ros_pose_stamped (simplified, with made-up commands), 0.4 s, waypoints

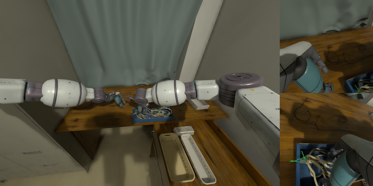R 706 -17 142, -22 13 -97, 84 -47 -26, 28, tips 22 26 152, 22 94 153, 9 54 92. L 777 144 202, 1 -50 -86, -100 -1 0, 16, tips 21 -32 153, 23 -83 155, 9 -54 93. Base. Head 0 36. Camera 174 0 749, 81 0 -58, 0 -100 0
right_pose: {position: {x: 0.7064, y: -0.0167, z: 0.1416}, orientation: {x: -0.856, y: -0.501, z: 0.065, w: 0.112}}
right_gripper: {position: 0.0280}
right_thumb: {thumb_x: 0.0216, thumb_y: 0.0257, thumb_z: 0.1523}
right_index: {index_x: 0.0216, index_y: 0.0941, index_z: 0.1532}
right_middle: {middle_x: 0.0086, middle_y: 0.0541, middle_z: 0.0919}
left_pose: {position: {x: 0.7766, y: 0.1436, z: 0.2023}, orientation: {x: 0.687, y: -0.678, z: 0.187, w: 0.183}}
left_gripper: {position: 0.0160}
left_thumb: {thumb_x: 0.0213, thumb_y: -0.0323, thumb_z: 0.1530}
left_index: {index_x: 0.0227, index_y: -0.0835, index_z: 0.1549}
left_middle: {middle_x: 0.0086, middle_y: -0.0540, middle_z: 0.0931}
base: {forward: 0.0000, left: 0.0000, turn_left: 0.000}
head: {pan: 0.002, tilt: 0.621}

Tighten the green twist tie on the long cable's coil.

right_pose: {position: {x: 0.7077, y: -0.0179, z: 0.1425}, orientation: {x: -0.856, y: -0.501, z: 0.066, w: 0.112}}
right_gripper: {position: 0.0241}
right_thumb: {thumb_x: 0.0212, thumb_y: 0.0256, thumb_z: 0.1532}
right_index: {index_x: 0.0224, index_y: 0.0870, index_z: 0.1549}
right_middle: {middle_x: 0.0086, middle_y: 0.0541, middle_z: 0.0932}
left_pose: {position: {x: 0.7766, y: 0.1436, z: 0.2028}, orientation: {x: 0.688, y: -0.676, z: 0.187, w: 0.184}}
left_gripper: {position: 0.0159}
left_thumb: {thumb_x: 0.0215, thumb_y: -0.0326, thumb_z: 0.1530}
left_index: {index_x: 0.0225, index_y: -0.0842, index_z: 0.1550}
left_middle: {middle_x: 0.0086, middle_y: -0.0539, middle_z: 0.0932}
base: {forward: -0.0006, left: -0.0002, turn_left: -0.001}
